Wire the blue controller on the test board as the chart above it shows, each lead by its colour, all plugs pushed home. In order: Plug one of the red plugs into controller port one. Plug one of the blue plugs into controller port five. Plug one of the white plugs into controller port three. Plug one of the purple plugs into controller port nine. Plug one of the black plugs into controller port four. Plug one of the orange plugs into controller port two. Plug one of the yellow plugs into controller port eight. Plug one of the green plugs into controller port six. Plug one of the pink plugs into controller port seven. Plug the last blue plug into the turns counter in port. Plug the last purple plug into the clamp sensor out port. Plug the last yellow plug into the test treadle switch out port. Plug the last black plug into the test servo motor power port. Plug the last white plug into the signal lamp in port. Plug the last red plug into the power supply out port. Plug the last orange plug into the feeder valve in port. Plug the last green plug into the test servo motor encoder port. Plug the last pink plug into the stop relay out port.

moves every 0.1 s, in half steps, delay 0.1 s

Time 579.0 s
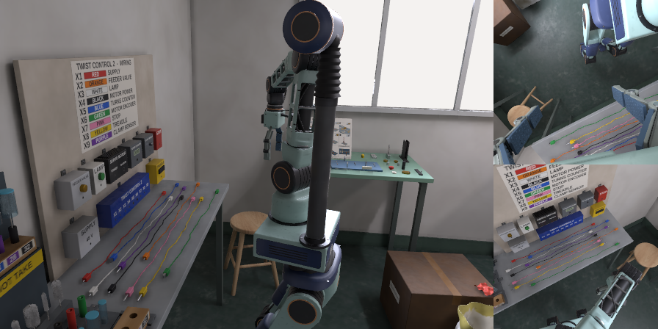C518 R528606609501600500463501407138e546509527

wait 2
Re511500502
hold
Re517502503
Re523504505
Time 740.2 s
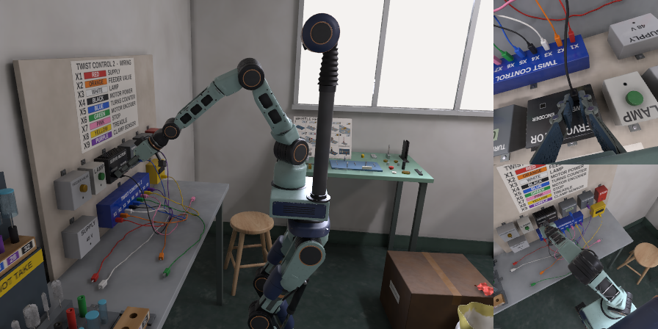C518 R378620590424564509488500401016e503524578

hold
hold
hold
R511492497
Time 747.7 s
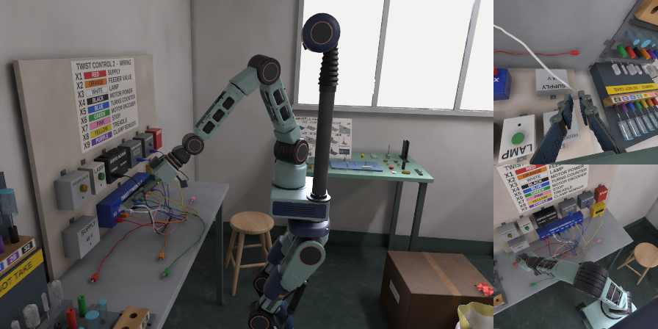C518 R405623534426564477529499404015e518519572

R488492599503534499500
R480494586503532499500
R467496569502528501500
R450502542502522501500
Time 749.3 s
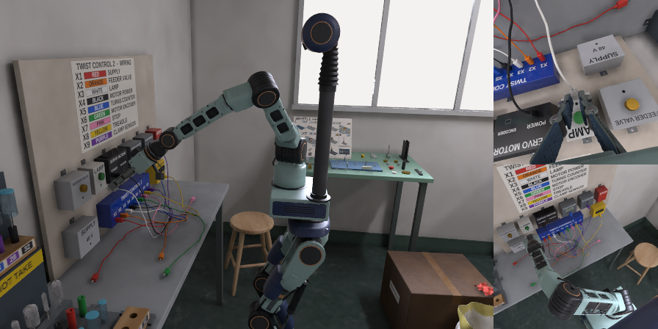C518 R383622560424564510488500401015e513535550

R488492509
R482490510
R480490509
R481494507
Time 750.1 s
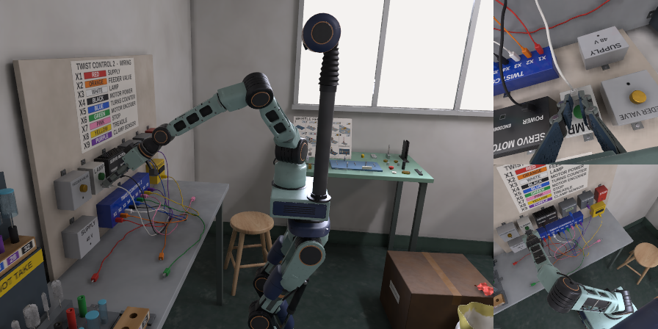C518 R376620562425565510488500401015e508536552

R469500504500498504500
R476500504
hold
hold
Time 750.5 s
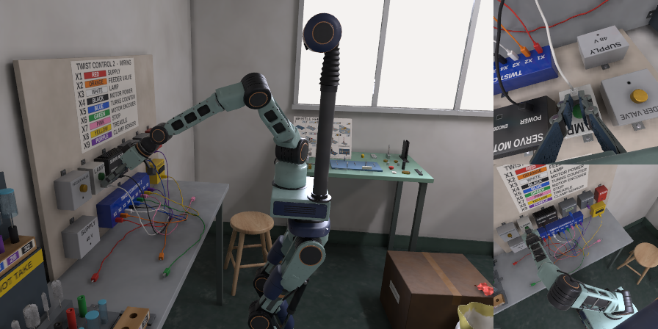C518 R375620563425566509488500401015e506536553

R490500501
R500500500501500503500
R502500501
R502500501
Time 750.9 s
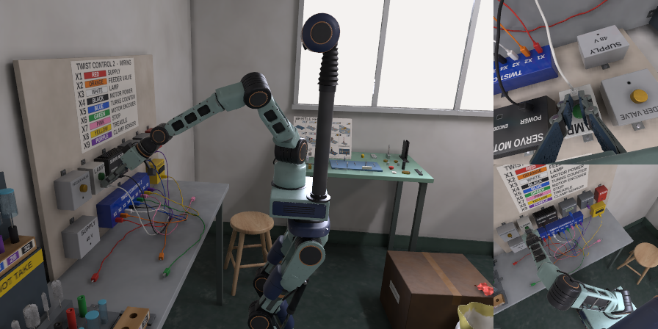C518 R375620562425565509488500401015e507536553

hold
R502500501
hold
hold
R502500501500500500512
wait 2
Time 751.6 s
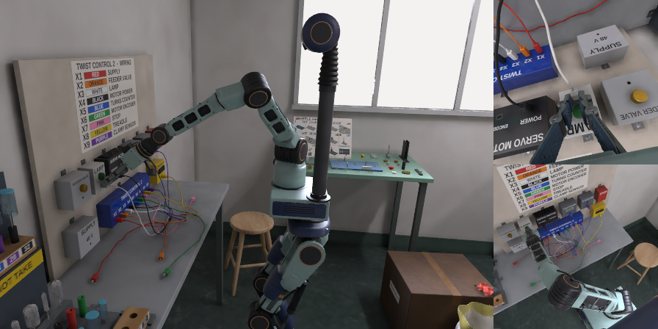C518 R375620563424565509488500401016e507535553

hold
hold
hold
R510492499
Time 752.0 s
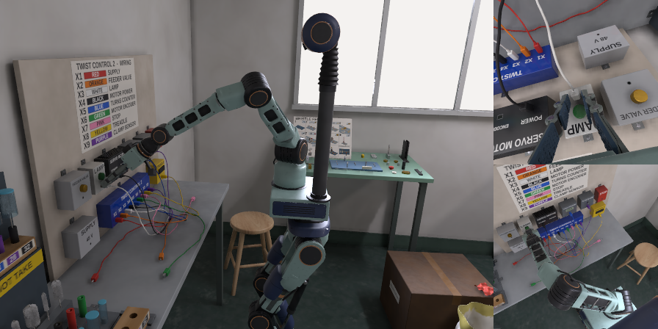C518 R376620563424565509488500401027e507535553

R521482496
R538470495500498500500
R551464494500492500500
R557462491500482500500
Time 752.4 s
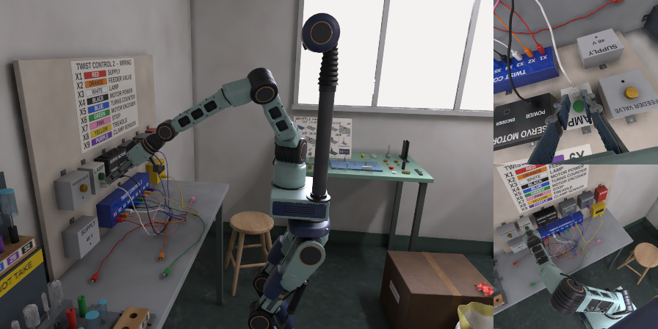C518 R382615562424565507490500400027e512532553

R557470488500474500500
R544482475501470498500
R529490464501466498500
R514496455500468500500
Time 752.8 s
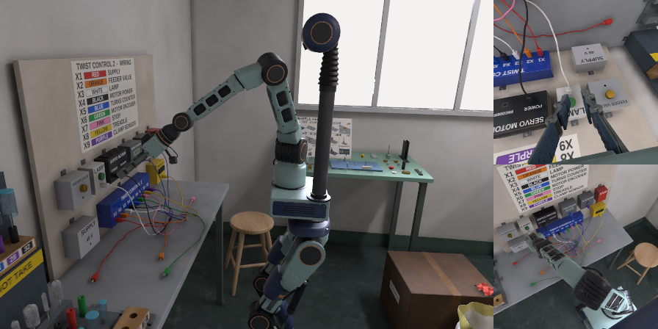C518 R393609557424565492510500401027e521519570

R504496455500470500500
R500500451500470500500
R499502452498472499500
R501502453498472499500
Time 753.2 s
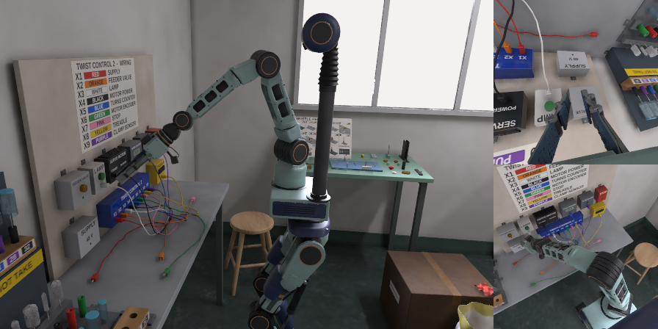C518 R394610547427564476532501405027e516516586

R500504446498470499500
R499504441498466499500
R499506436498462499500
R499506436497462501500
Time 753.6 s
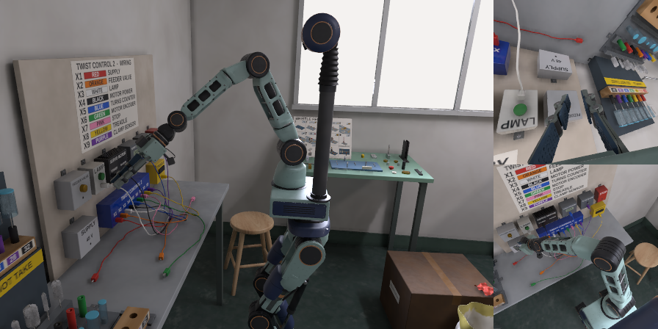C518 R394610535436565459554501416027e507518598

R500512439497464501500
R500518439497462501500
R500524443497462501500
R498530450498466499500
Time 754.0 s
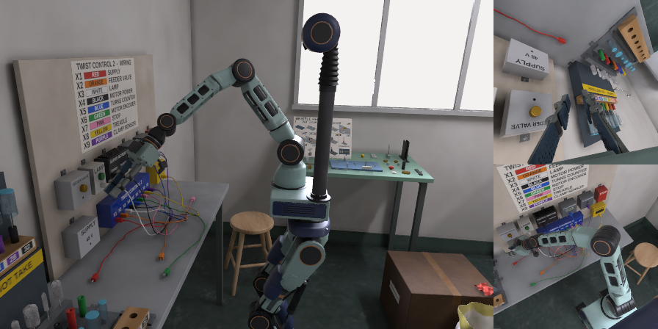C518 R394614521451564441577500437027e490528611

R497542456500470500500
R491556469500476500500
R484568483498484499500
R482576496497492501500
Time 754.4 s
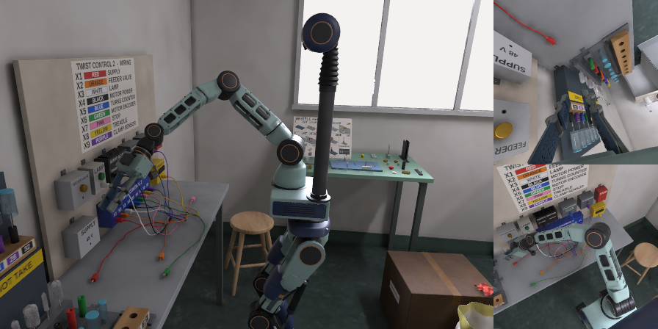C518 R393623514462565434587500451027e480538613

R480582502499494502500
R479580504500494500500
R476582504500494500500
R477584502500496500500
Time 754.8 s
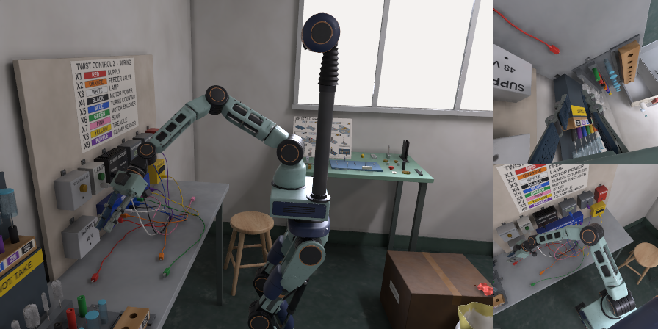C518 R387644514467564431590500456027e467557616

R479582504500496500500
R479584504500494500500
R477580502
R480574502499496502500
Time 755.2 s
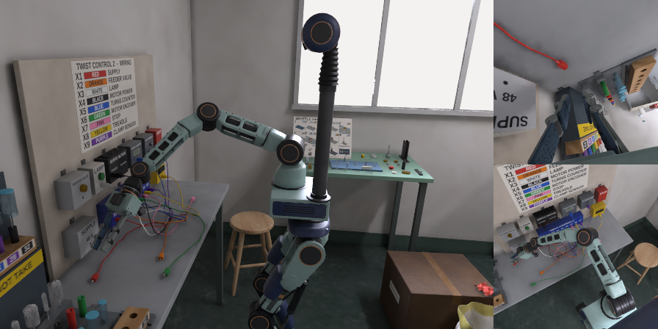C518 R382662515469564430592499460027e460574616

R485560502499496502500
R488542504
R496520500
R498506499502500501500
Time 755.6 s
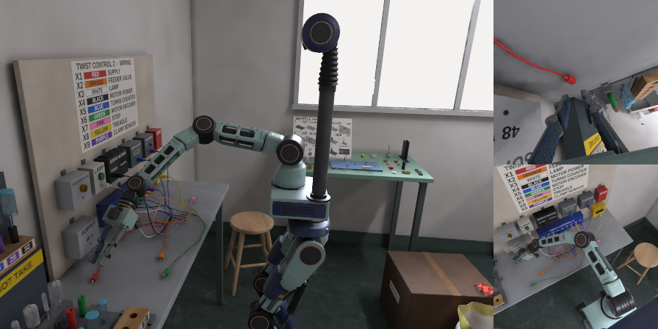C518 R380672515471564429592500462027e458583616

hold
hold
hold
hold
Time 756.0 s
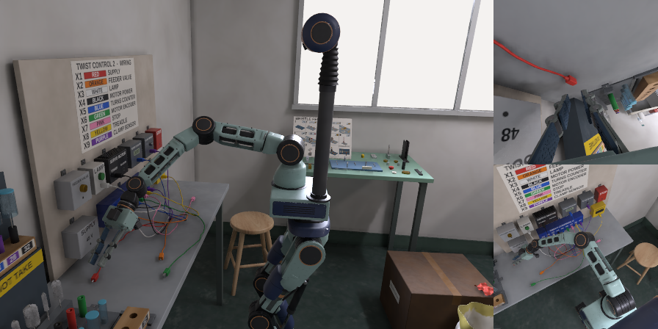C518 R380672515470564429592500462027e457583615

hold
hold
R500502500500500500507
R497508498
R493514496
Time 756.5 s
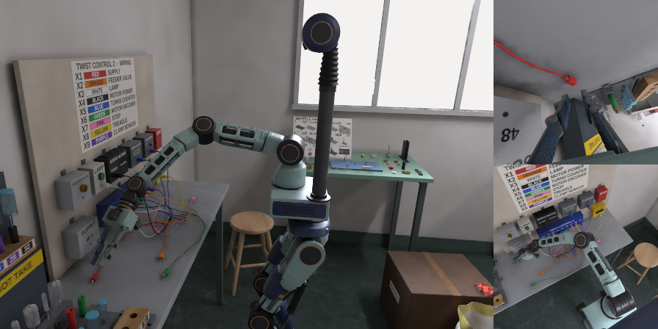C518 R380672515470564429592500462029e457583615

R490524494
R489530495
R495530497
R498526499
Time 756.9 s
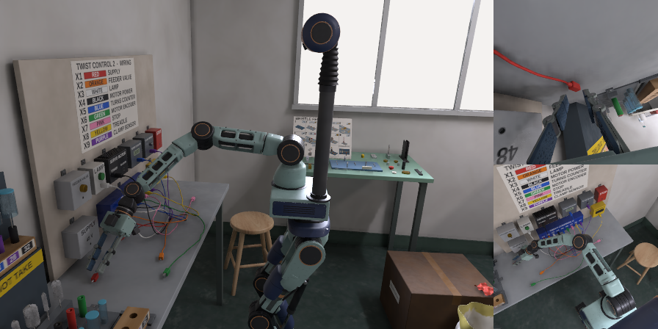C518 R378678514471564429592500462034e456589613

R498520499
R498512499
R500506500
hold
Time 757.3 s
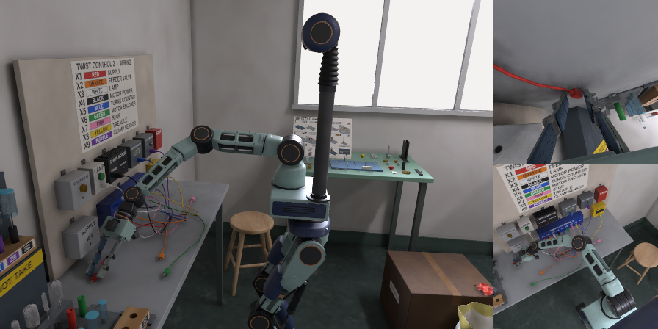C518 R377682514471564429592500462034e456593612

hold
R500500500500500500466
hold
hold
hold
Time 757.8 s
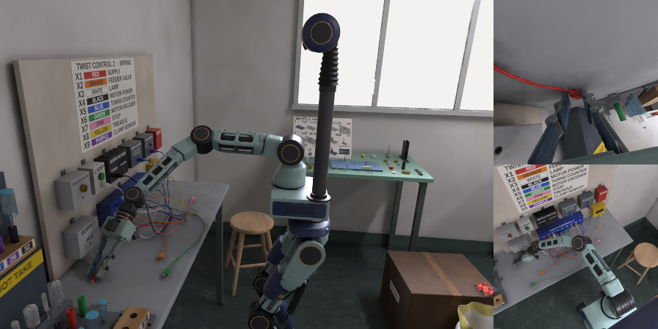C518 R377682514470564429592500462022e456593612

hold
hold
hold
hold
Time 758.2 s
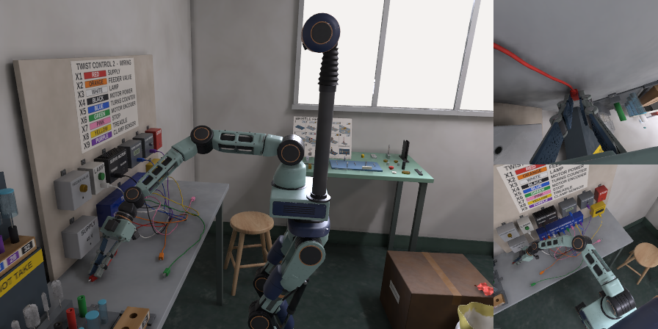C518 R377682514470564429592500462015e456593612

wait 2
R504488500500502500500
R512472500500506500500
R522448499500510500500
R529428499501516498500
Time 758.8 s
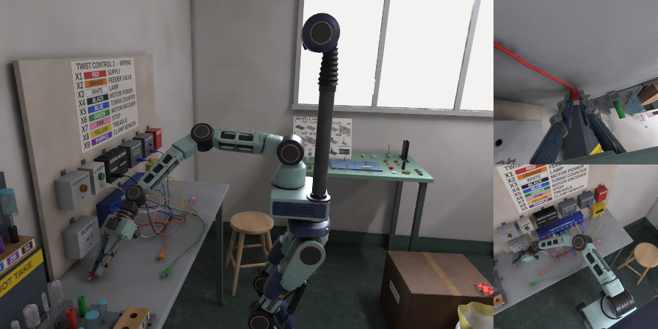C518 R379677514468564430591500459015e457585614

R539416501501524498500
R547412501501530498500
R549410504501534498500
R549408504501536498500e568368450
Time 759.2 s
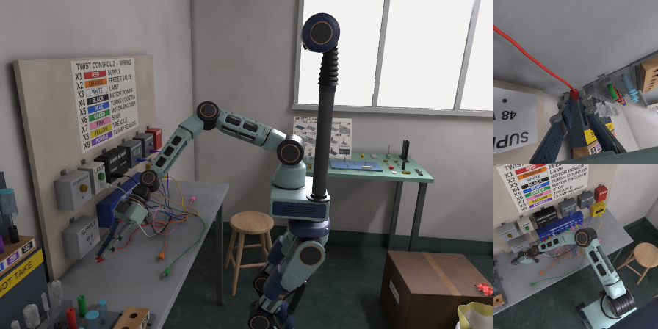C518 R387661514457564436583500444015e463564613

R551406505501538498500e583372438
R550408507503538499500e599378423
R544416508502538501500e607394414
R538430511500540500500e604420416
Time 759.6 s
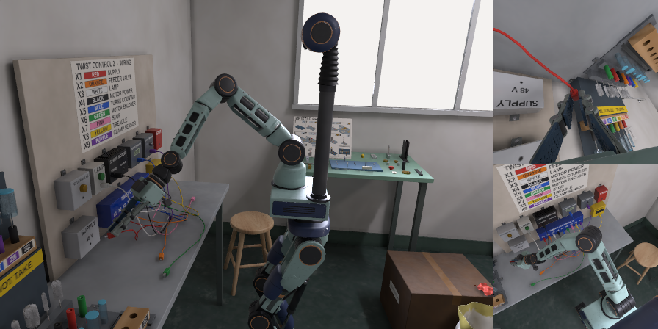C518 R398640515441564451564500423015e480537601

R517470518500540500500
R493516526501540498500
R473558533501538498500
R462582538500538500500
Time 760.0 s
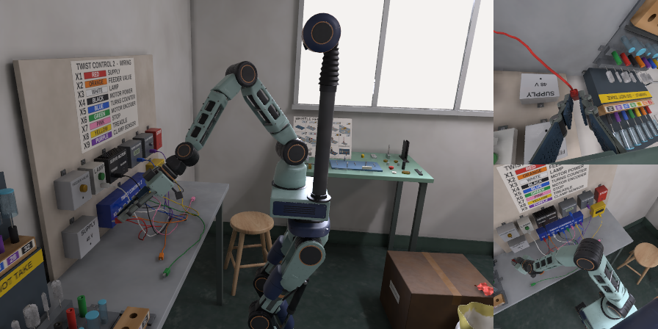C518 R402634520429564470538500408015e494527586

R458590542500538500500
R457588539500536500500
R455576531502532501500
R451566522502528501500
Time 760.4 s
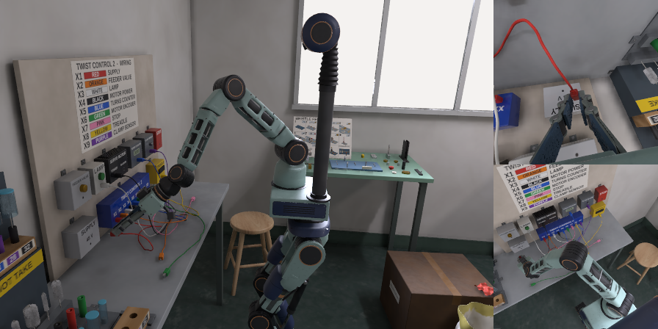C518 R393652529424564492511500401015e483539578

R449554513500524500500
R451544507499518502500e466560483
R465530504499512502500
R477518502500508500500
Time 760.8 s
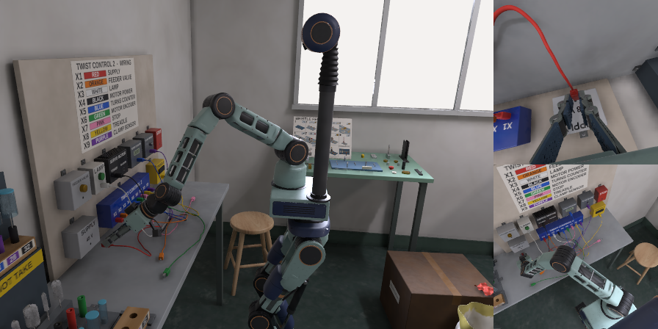C518 R382665532423564507492500400015e475554571

R488506500
hold
hold
hold
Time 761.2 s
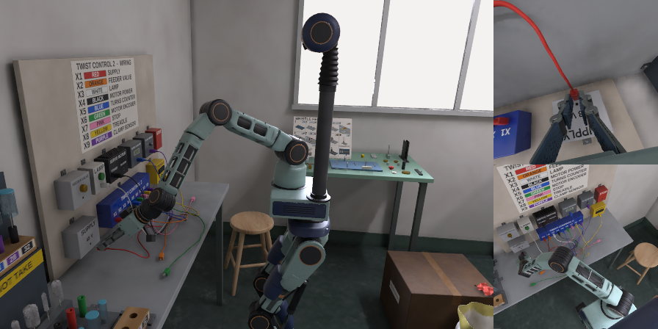C518 R379667533424564510488501401015e473558570

hold
R493496503
R486492508
R482490510
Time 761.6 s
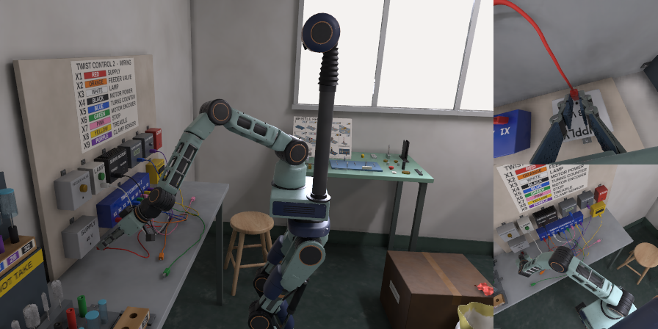C518 R378667533424564509488501401015e473558570

R480492509
R481494505
R482500503
R477500502499500502500
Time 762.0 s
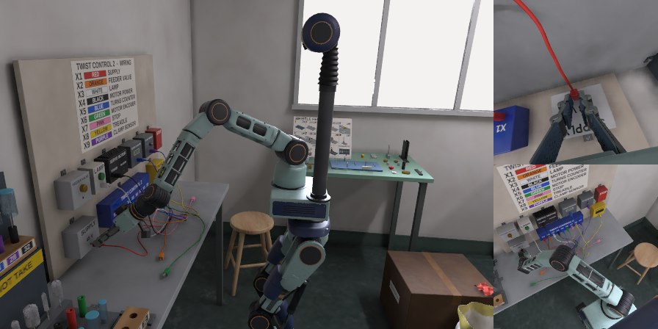C518 R374665535424564510488501401015e472558572

R473500502
R468500502
R466500502
hold
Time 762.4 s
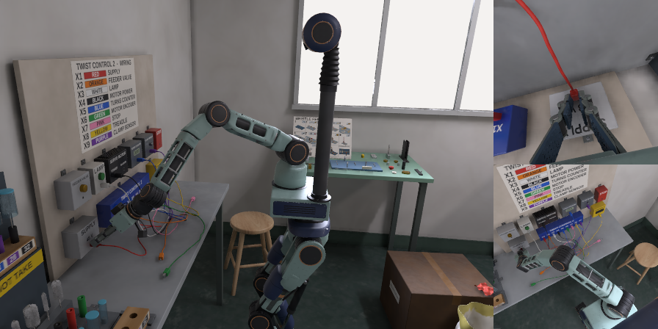C518 R372665535425565510487500401015e471560572

hold
R487500502500498504500
R500500500
R503500499501500503500
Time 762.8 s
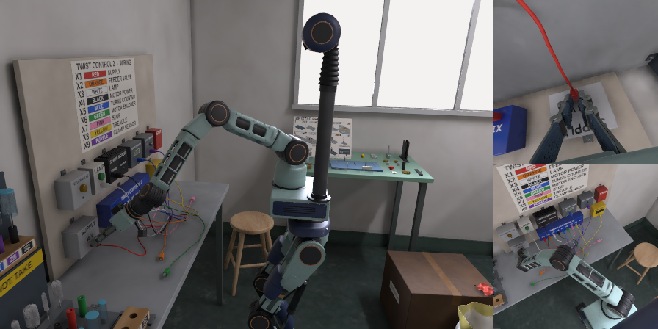C518 R372665535425565509488500401015e471559573

hold
hold
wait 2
R503498499
hold
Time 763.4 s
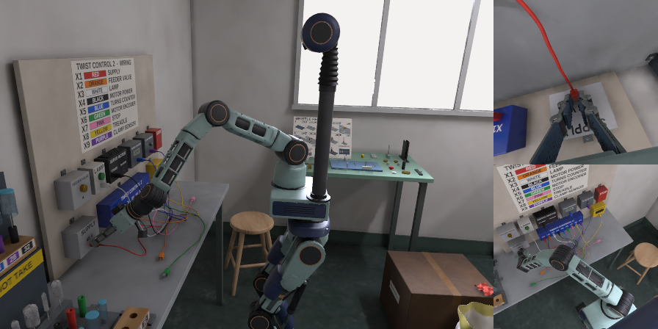C518 R372665535424565510488500401015e471559572

hold
R503498499500500500512
hold
hold
hold
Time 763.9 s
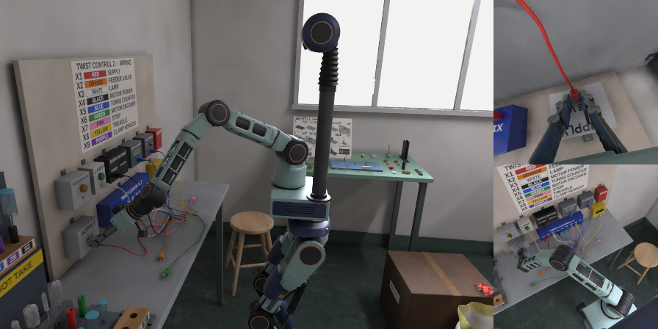C518 R372665535424565509488500401027e471559572

hold
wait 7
R508492498
R523482498
R545472495
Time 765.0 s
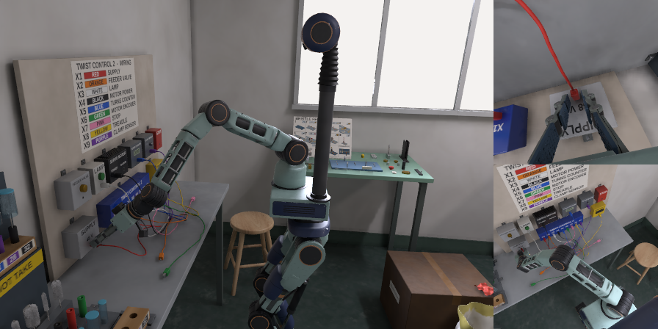C518 R373665535424565510488500401027e472558572

R565468491
R585474489500498500500
R597486487500496500500
R603496489500496500500
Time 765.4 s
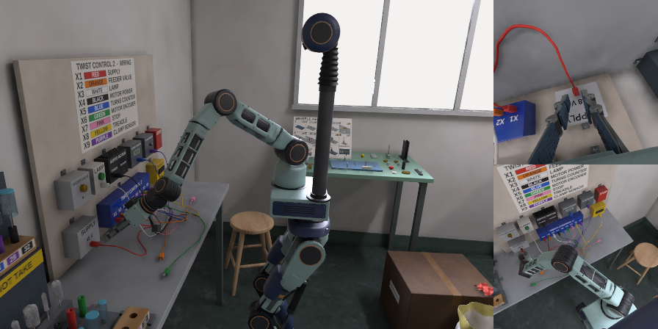C518 R387658533424564508489500401027e478548572

R604500487501496498500
R609500487501496498500
R604498487501496498500e530474493
R596490489503494499500
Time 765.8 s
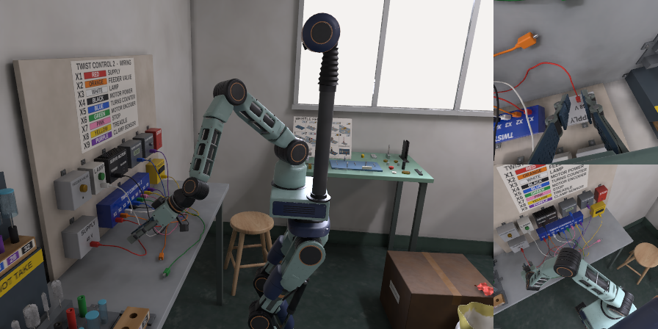C518 R410657530424564505493499400027e487539570

R580482493502492501500
R554480500500484500500
R528482508501476498500
R507490516501470498500
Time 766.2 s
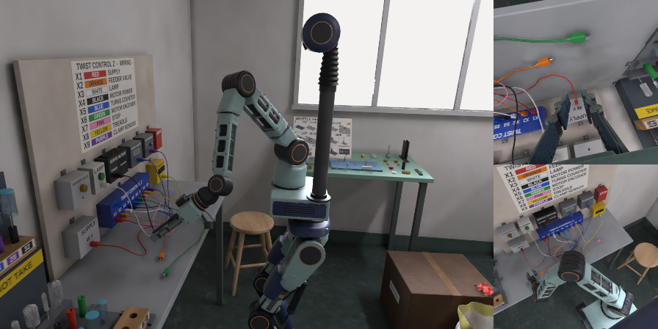C518 R427654529423564498502500400027e494533571

R498498518500464500500
R495502520500462500500
R493500519500462500500
R494500517500462500500
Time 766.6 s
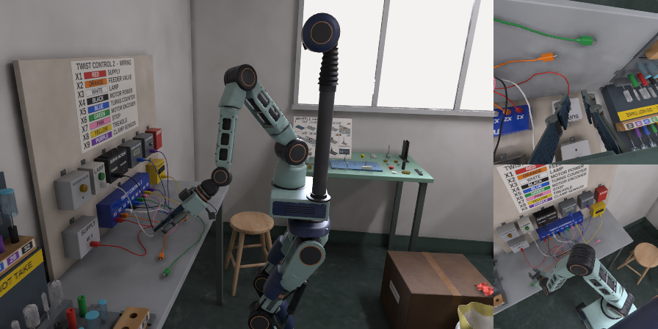C518 R428653532426564479527500404027e494528581

R496500518498462499500
R496500518498460499500
R496500518500462500500e479510588
R497502517500462500500e478516592
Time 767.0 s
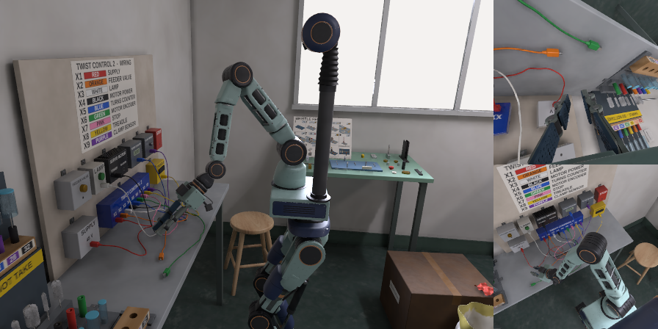C518 R427653537435564459554500416027e491528597

R494500517498460499500
R494500517498460499500
R497500517498462499500
R498502518498460499500
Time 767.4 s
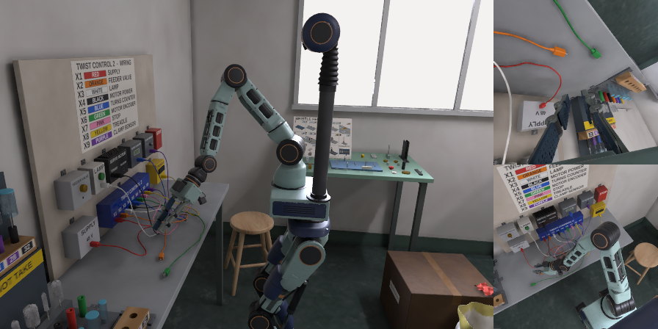C518 R426653541453565440578500438027e486535625

R498502518498460499500
R494500517497466501500
R488496519498470503500e502664649
R492496516499470502500e506656605
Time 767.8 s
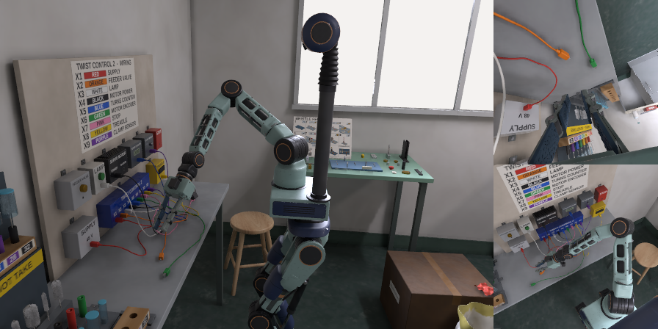C518 R426654544469565431591499459027e484554652

R499500513498464499500e504648570
R499514513496464500500e496632537
R498534511497466501500e488612512
R501554506500470500500
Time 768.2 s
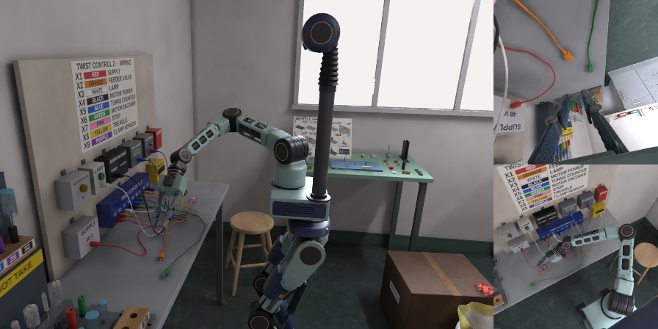C518 R424654549486564425598500482027e484585669

R504570500498474499500
R503568499500480500500
R501552498500488500500
R500530500500494500500
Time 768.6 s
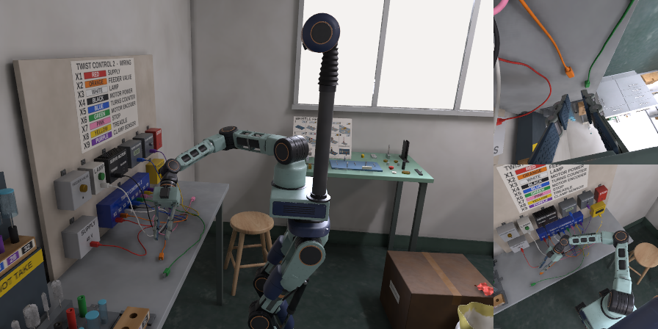C518 R424669549503564423600500503027e480606666

R502512501
R500502500502500501500
R500500500
hold
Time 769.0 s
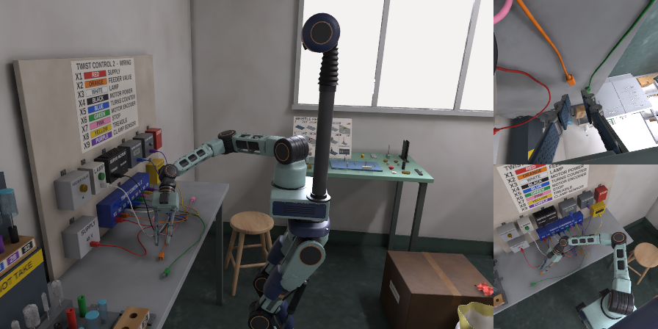C518 R424672549504564423600500505027e480607666

R500504500
R498510496500504500500
R497520493500508500500
R497528493500508500500
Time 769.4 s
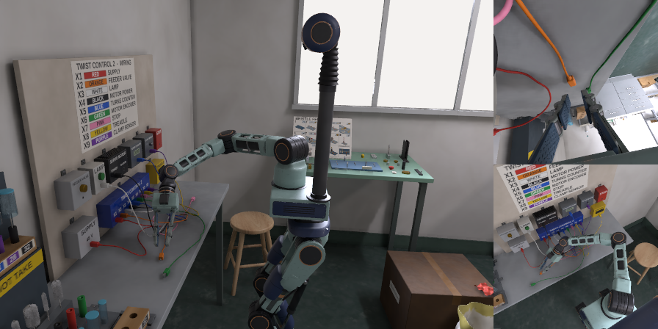C518 R424673549503564423600500504027e480607666

R496530495500506500500
R498530496500504500500
R500526500
R500518500
